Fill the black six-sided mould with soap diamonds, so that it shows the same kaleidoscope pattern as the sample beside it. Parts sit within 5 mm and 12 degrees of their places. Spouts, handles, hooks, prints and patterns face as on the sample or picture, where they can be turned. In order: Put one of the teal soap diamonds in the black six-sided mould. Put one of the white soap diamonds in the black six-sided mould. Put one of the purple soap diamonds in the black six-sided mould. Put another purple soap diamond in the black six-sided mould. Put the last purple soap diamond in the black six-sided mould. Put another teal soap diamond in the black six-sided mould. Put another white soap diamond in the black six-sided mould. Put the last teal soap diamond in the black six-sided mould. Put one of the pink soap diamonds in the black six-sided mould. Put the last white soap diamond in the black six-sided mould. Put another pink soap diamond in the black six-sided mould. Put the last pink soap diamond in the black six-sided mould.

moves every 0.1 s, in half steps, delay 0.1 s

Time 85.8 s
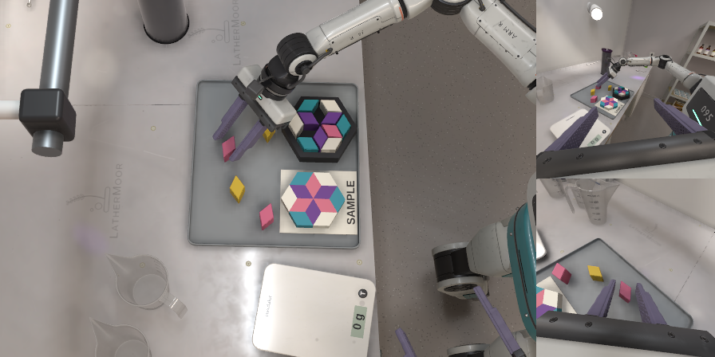C572 R484868389449577462440500580046e587802441 L573808298470536588584467542128e614851209

R500500500500500500475
hold
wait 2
R500498500
R500484500
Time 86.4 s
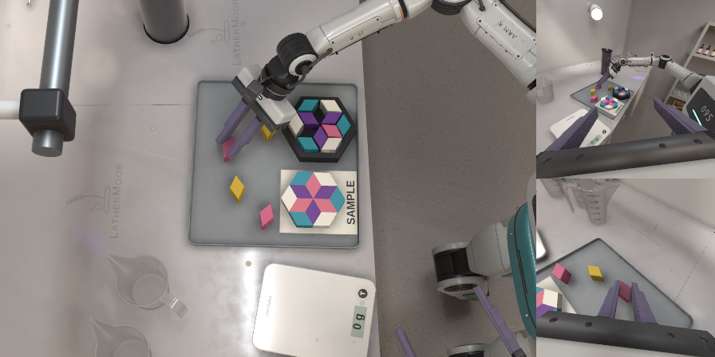C572 R484868389449577462440500580025e587801441 L573808298470536588584467542128e614851209

R502464501500500500495
R513438506502496501500
R530424511502492501500
R560444523500486500500
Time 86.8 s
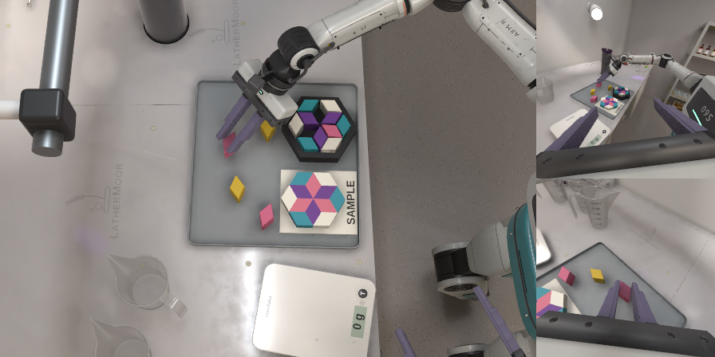C572 R486858390449577461439499579025e591798444 L572809297470536588584467542128e614851209

R586476532498480499500
R597496537498476499500
R602500537499474497500
R602502537501474498500
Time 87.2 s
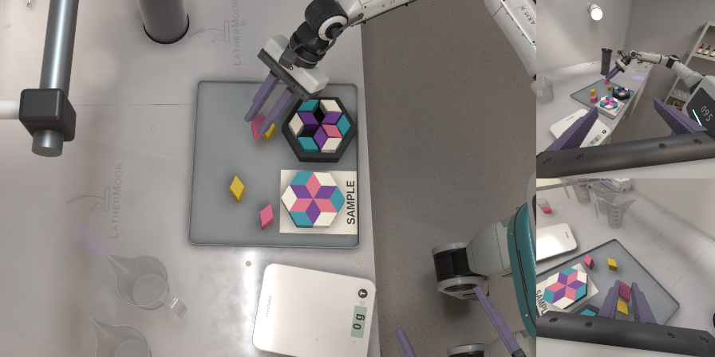C572 R504853397455577454428500569025e607802455 L573808298470536588584467542128e614851209

R602504537500476500500
R596508535498478499500
R583510531499480497500
R553514519501486498500
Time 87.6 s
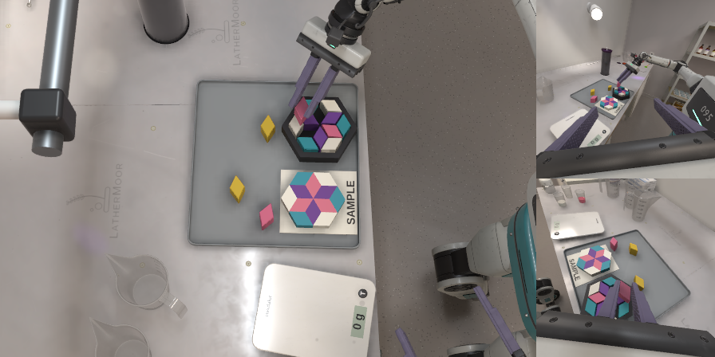C572 R526853405464576447417499556025e624808461 L573808298470536588584467542128e614851209

R523516508501492498500
R508512501
R502506501
hold
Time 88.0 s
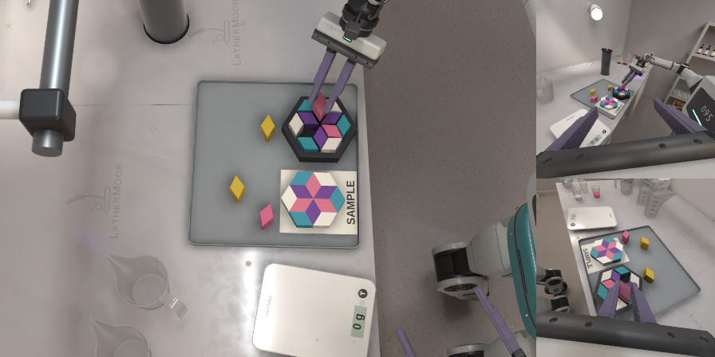C572 R531856406467577445414500552025e626809461 L573809298470536588584467542128e614851209

hold
hold
R500516500
R500530500
R500534500
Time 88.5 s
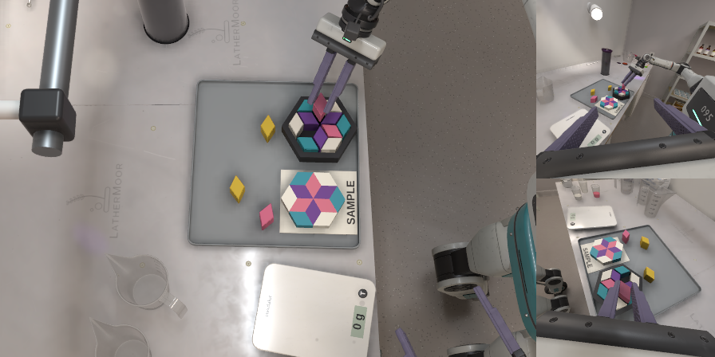C572 R531859407467577445414500552025e626809461 L573808297470536588584467542128e614851209

R502532501
R502524501
R500514500500500500510
R498508499500500500506
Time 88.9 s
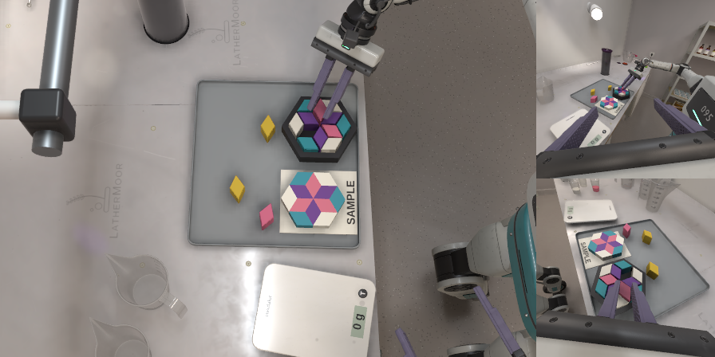C572 R531865407467577445414500552025e626810461 L573808298470536588584467542128e614851209

R500502500
hold
hold
hold
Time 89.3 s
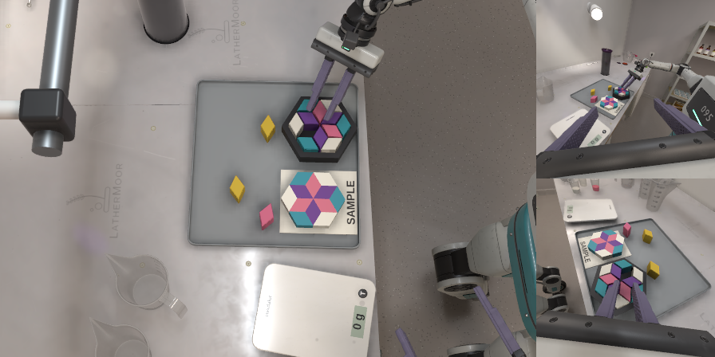C572 R531865407467577445414500552031e626810461 L573808297469536588584467542128e614851209

hold
hold
R497486497500500500515
R493474490500502500500
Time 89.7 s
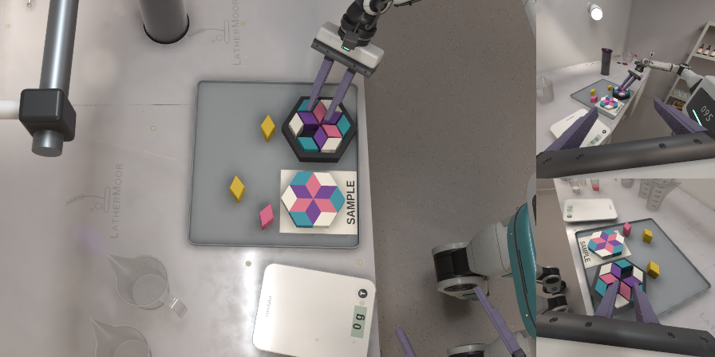C572 R531864407467577445414500552031e626810461 L573809298470536588584467542128e614851209

R481472465500506500500
R469480438503510499500e461480489
R459490420503514499500e447474485
R455496414500516500500e439470479
